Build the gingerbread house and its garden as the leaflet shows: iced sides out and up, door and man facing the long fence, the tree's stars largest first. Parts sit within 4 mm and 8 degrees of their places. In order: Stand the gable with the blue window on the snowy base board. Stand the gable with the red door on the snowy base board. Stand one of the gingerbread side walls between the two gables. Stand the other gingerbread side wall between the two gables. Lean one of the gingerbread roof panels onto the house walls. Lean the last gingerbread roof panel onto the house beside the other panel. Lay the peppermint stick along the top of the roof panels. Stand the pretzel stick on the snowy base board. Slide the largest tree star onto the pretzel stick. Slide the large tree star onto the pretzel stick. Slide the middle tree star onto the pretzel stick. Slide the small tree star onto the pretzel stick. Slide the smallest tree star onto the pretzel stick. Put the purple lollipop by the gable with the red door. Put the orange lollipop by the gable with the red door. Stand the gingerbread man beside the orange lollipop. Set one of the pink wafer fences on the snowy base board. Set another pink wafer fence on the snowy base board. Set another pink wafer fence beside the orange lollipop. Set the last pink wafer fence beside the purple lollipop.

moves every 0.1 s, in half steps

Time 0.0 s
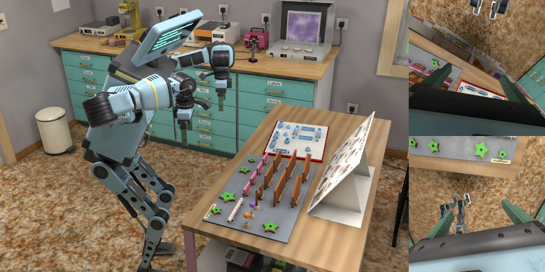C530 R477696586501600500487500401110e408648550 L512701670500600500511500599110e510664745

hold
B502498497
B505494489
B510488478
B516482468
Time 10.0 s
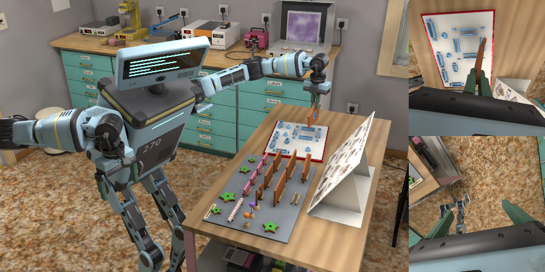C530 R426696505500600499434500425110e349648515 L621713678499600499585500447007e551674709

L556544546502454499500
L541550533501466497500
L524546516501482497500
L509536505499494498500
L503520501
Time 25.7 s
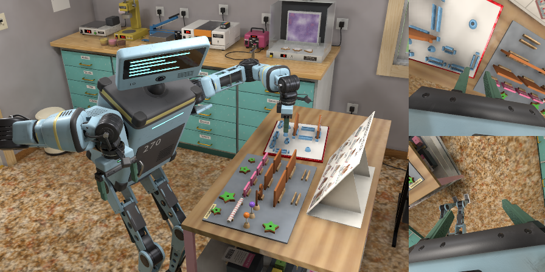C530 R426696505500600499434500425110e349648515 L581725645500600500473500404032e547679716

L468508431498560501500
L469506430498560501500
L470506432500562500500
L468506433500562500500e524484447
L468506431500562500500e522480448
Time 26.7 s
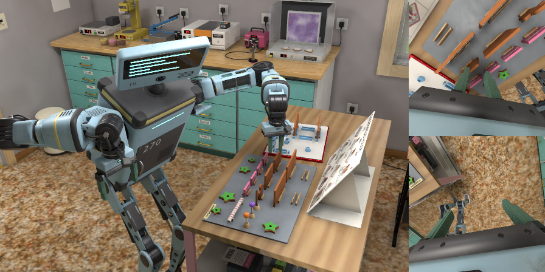C530 R426696505500600499434500425110e349648515 L563728607500600500401500490032e560673686

L470506432500560500500e510494435
L470508437500558500500e507492437
L475512443498550501500e505496444
L479514454498540501500
L485516469500528500500
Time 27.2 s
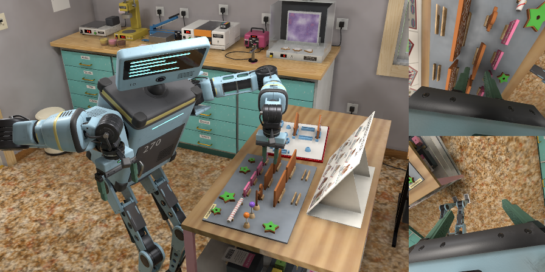C530 R426696505500600499434500425110e349648515 L556731592500600500407500536032e562672669

L492518480499518498500
L496516491
hold
hold
L501500502
hold
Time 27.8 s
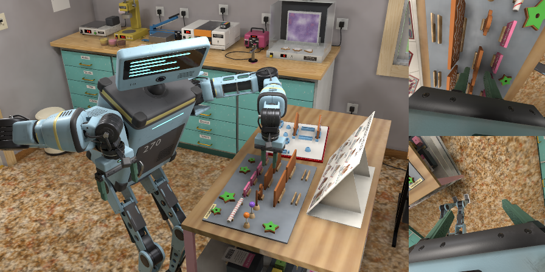C530 R426696505500600499434500425110e349648515 L556734590500600500409500541032e562673667

hold
hold
L500508500
L501516502
L501530502501500502500
L499540503
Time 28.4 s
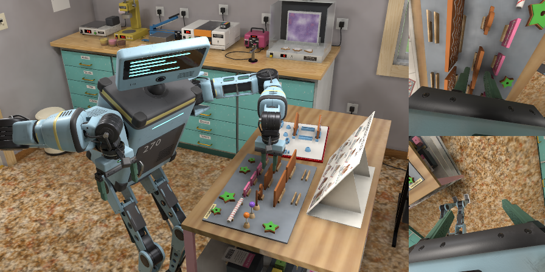C530 R426696505500600499434500425110e349648515 L556739591500600500409499541032e562675667

L499538503
L500530500
L500518500
L500510500
L500504500
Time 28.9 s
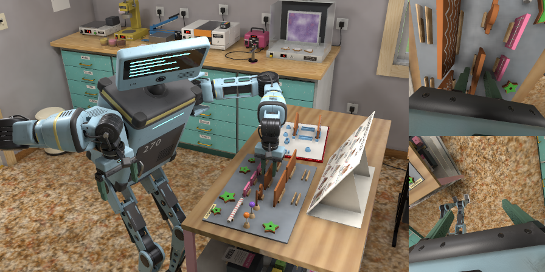C530 R426696505500600499434500425110e349648515 L556745591500600500409499541032e563678666

hold
L500500500500500500468
hold
hold
hold
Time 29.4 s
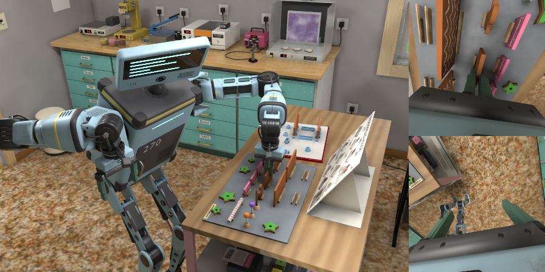C530 R426696505500600499434500425110e349648515 L556745591500600500409499541008e563678666

hold
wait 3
L500482500
L500464500
L502448504
L506434509500498500500e496468512
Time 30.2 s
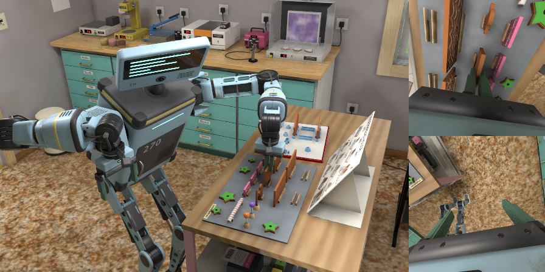C530 R426696505500600499434500425110e349648515 L556738591500600500409500541007e562676667

L515422522500490500500e495464526
L527418539500482500500e492466544
L537428558500476500500
L547446572502472499500
L553464582503468501500
